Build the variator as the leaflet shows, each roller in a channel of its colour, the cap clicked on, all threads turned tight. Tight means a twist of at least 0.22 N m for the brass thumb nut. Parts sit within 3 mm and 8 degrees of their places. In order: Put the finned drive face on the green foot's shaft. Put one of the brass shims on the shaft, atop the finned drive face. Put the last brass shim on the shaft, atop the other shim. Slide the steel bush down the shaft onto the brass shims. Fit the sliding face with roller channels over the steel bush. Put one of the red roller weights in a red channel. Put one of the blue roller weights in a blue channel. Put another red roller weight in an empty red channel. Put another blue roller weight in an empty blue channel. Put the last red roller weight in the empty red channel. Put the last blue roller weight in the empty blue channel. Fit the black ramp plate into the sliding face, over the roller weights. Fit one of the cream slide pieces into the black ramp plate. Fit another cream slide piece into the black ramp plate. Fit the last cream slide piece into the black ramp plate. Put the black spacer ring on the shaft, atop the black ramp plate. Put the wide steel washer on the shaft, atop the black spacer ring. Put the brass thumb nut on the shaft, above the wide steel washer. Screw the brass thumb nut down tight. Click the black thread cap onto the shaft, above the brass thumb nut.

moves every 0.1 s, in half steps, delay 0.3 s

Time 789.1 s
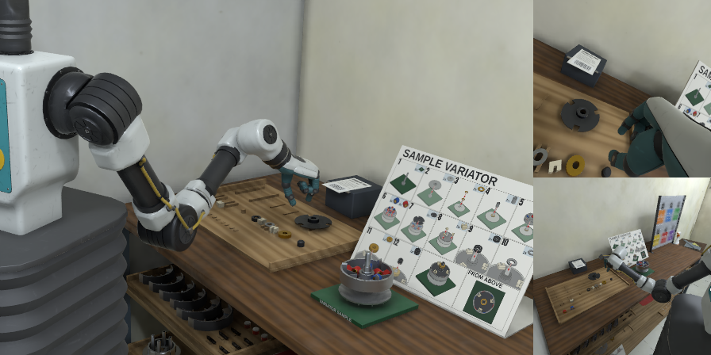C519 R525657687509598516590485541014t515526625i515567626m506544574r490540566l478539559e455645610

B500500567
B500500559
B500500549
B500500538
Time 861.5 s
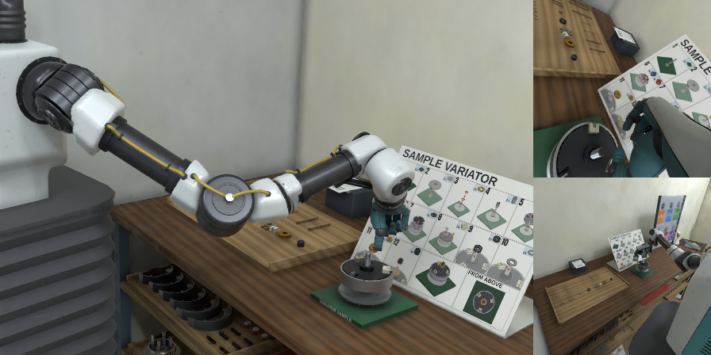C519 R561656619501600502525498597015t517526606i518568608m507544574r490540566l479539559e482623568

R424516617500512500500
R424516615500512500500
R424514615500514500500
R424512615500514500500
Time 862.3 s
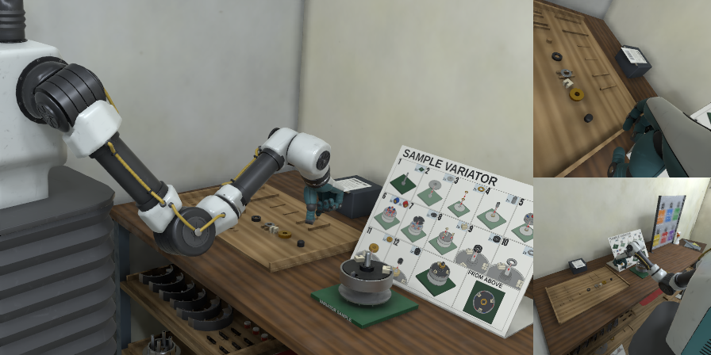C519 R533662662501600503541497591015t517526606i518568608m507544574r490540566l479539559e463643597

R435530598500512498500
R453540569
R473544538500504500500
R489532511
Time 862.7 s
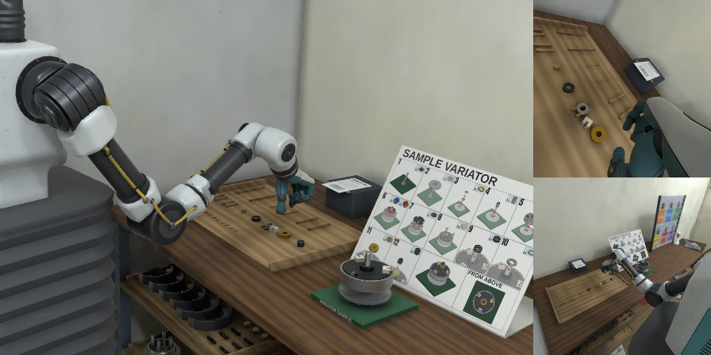C519 R519666684501600503549497587015t517526606i518568608m507544574r490540566l479539559e447645619

R496512502
hold
hold
R500516502500502498500
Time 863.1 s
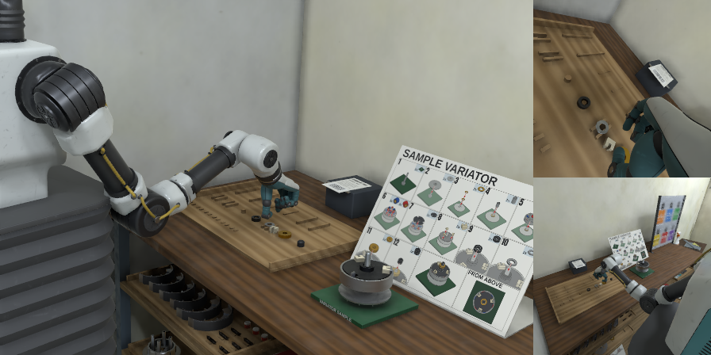C519 R512674694501600502552497585015t517526606i518568608m507544574r490540566l479539559e439645625

R502534504
R502548502500502500500
R502542502500502500500t500505500i500495500
R500530500
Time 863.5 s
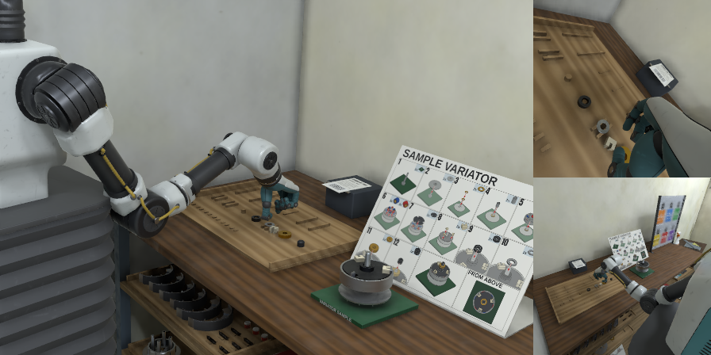C519 R513675694502600503553497585015t517526606i518568608m507544574r490540566l479539559e439645625

R498514500i500495500
Ri500495500
Rt500501500i501495500
Rt500502500i501495500
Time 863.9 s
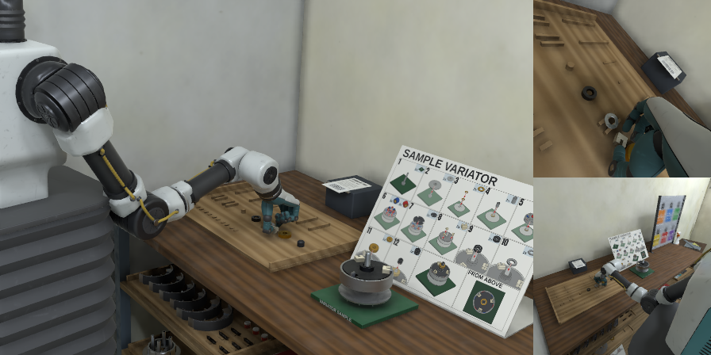C519 R513684694502600502554497584010t517529606i518565608m507544574r490540566l479539559e439646624

Rt500503500i501495500
Rt500499500i500499500
Rt500502498i500498498m500500499r500500499l500501499
Rt501505497i501496497m500500497r500500497l500500498
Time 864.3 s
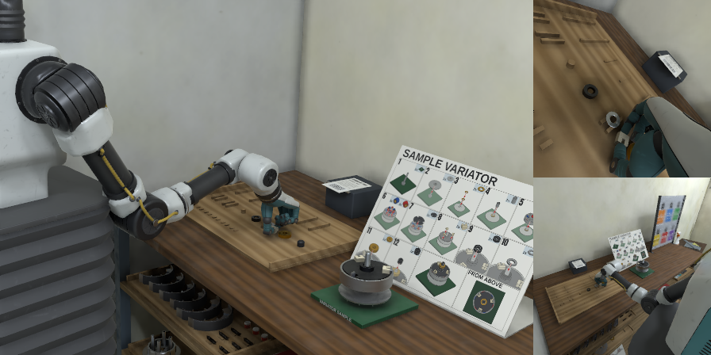C519 R513685694502600502554497584005t517531606i518559608m507544574r490540566l479539559e439646624

Rt501506497i501495497l501500497
Rt501505498i501494497m500500497r500500497l501501497
Ri501493497m500500497r500500497l501501497
Rt500505498m500500497r500500497
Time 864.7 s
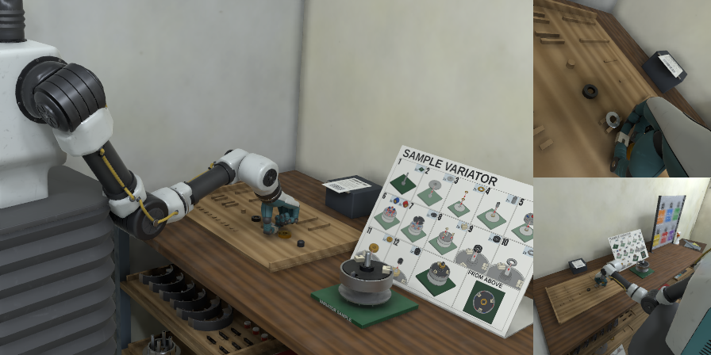C519 R513685694502600502554497584003t518533606i519558607m507544572r490540564l479539558e439646624

Rm500500497r500500497l500500498
hold
Rm500500497r500501497l500500498
hold
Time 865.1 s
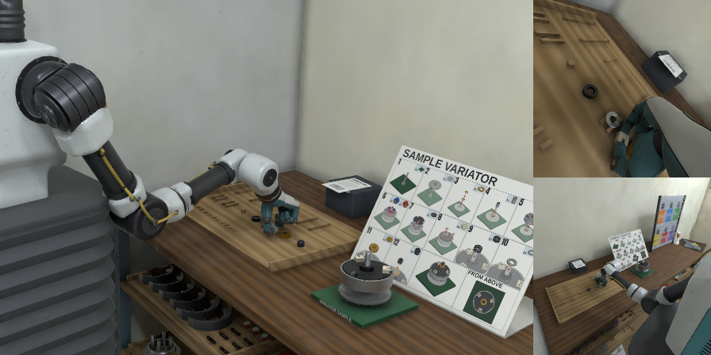C519 R513685694502600502554497584003t518533606i519558607m507544569r490540560l479540554e439646624

Rm500500497l500501498
R498498500
Rm500501498r499501499l500501499
R500498500
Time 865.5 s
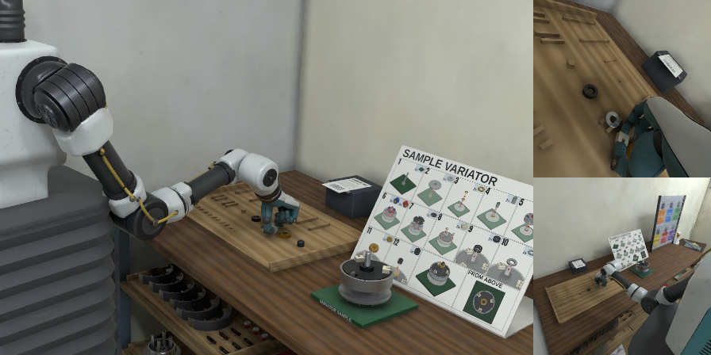C519 R513685694502600502554497584003t518533606i519558608m507544566r490541558l479540552e439646624

hold
Rr500502499l500501500
hold
hold
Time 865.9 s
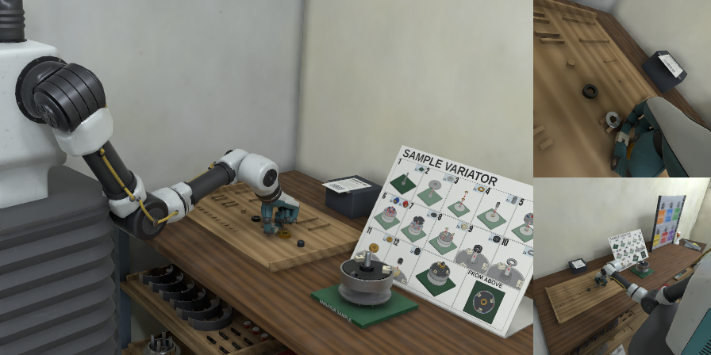C519 R514685694502600502554497584003t518533606i519558608m507545563r490542556l478541551e439646624

R496480498
R499464492500502500500
R502466474500508500500
R503480452500516500500
R504492436500520500500
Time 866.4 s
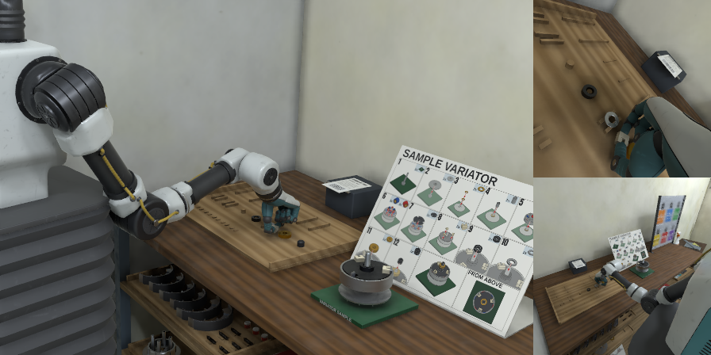C519 R514682694502600502554497584003t517533606i519558608m507545563r490543556l478542551e439646624

R507496430500520500500
R507498430500520500500
R506498432500520500500
R506506442500518500500
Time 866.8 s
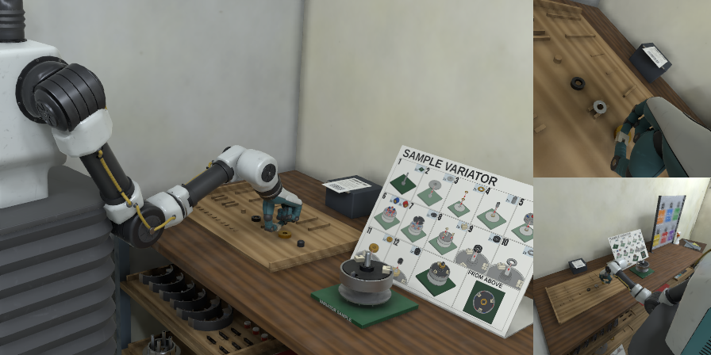C519 R515680685502600502562497578003t517533606i519558608m507545563r490543556l478542551e438649620

R503514456498514500500
R500522474498508500500
R499520488
R498514498
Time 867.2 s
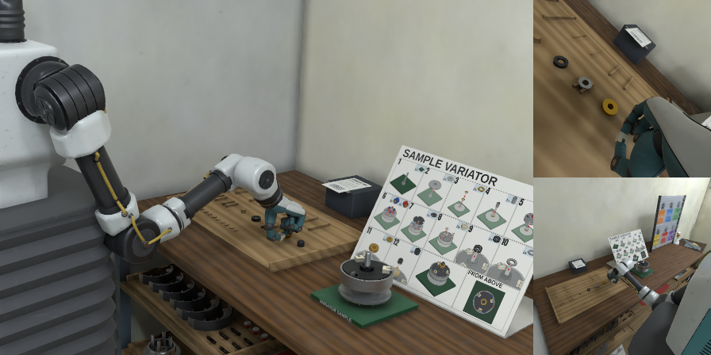C519 R517681672502600502572497570003t517533606i519558608m507545563r490543556l478542551e436653610

R498504500
hold
hold
R498496500t500503499i500497499
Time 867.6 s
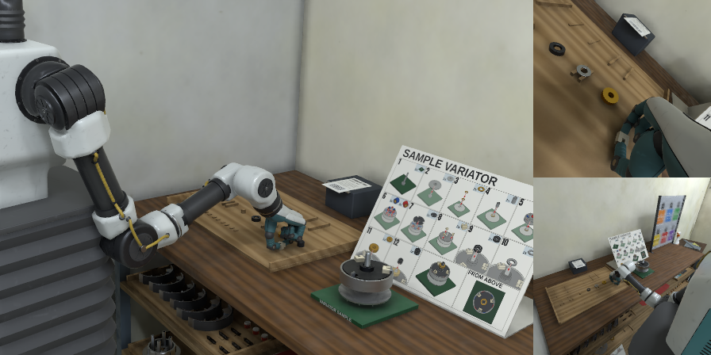C519 R517685670502600502573497568003t517533606i519558608m507545563r490543556l478542551e436654607

Rt500500499i500499500
Rt500498501i500502500
Rt500495500i500504499
Rt500493501i499509499m500499503r500499502l500499501
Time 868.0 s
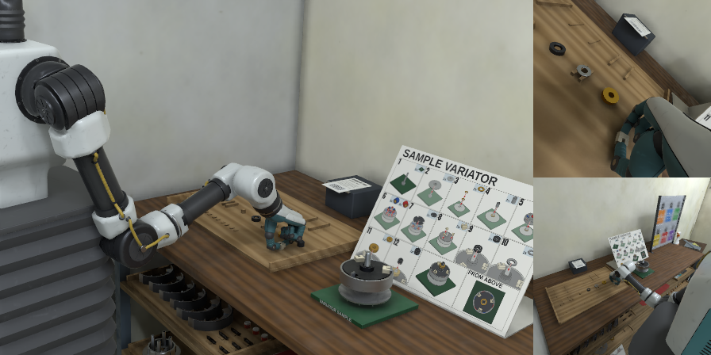C519 R517685669502600502573497568003t517533606i518558608m507545563r490543556l478542551e436654607

Rt500493501m500499506r500496503l501498505
Rt500498500m500500506r500499505l500499503
Ri500501500m500500506r500499503l501499505
Rm500500505r500501505l501499504
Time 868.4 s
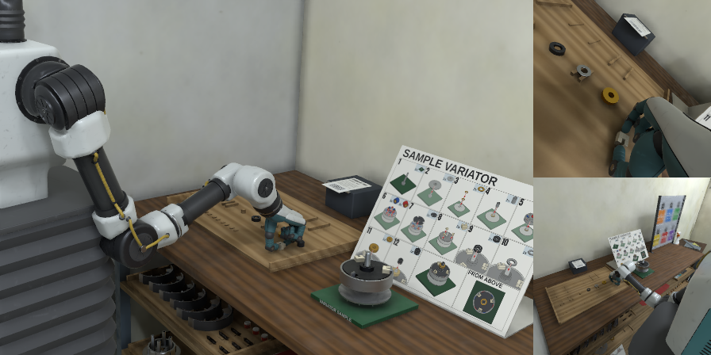C519 R517685669502600502573497568014t517526607i518567607m507544566r490541558l478541553e436654607

hold
Rr500501503l500500502
Rr500500502l500500501
Rm500500501
